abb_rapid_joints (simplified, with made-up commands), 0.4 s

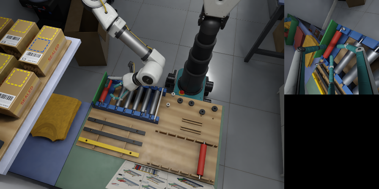R joints 84 51 -126 118 55 -101 -10, 447 -424 869, 0 -70 -71, 3 71 -70, 43, tips 0 -28 199, 24 14 200, -24 14 200. Torso joints 430. Base. Camera 921 -117 1765, -47 -14 -87, -26 96 -2
MoveAbsJ [84.5,50.6,-125.8,118.1,54.7,-101.1,-10.1], v10, fine, tool0;
g_MoveTo 43.2;
Set_thumb [0.0,-28.1,199.4];
Set_index [24.2,14.0,199.7];
Set_middle [-24.1,14.0,199.6];
Set_torso [430.0];
Set_base [0.0,0.0,0.0];

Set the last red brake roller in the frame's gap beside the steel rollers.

MoveAbsJ [86.9,44.2,-118.1,116.7,64.9,-100.9,-10.4], v200, fine, tool0;
g_MoveTo 43.5;
Set_thumb [0.0,-27.6,200.2];
Set_index [24.3,14.5,199.5];
Set_middle [-24.2,14.1,200.0];
